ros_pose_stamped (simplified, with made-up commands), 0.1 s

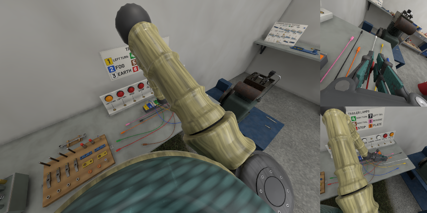R 611 -499 94, 0 -89 -45, -98 -10 19, 11. Base. Head -26 49. Camera 120 -33 746, 59 -29 -75, -44 -90 0
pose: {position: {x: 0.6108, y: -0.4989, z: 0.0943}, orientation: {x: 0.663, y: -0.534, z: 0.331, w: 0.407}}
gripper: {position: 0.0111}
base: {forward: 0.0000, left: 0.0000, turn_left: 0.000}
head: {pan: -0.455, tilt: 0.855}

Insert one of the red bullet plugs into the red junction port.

pose: {position: {x: 0.6425, y: -0.4765, z: 0.1181}, orientation: {x: 0.705, y: -0.537, z: 0.234, w: 0.399}}
gripper: {position: 0.0000}
head: {pan: -0.452, tilt: 0.855}
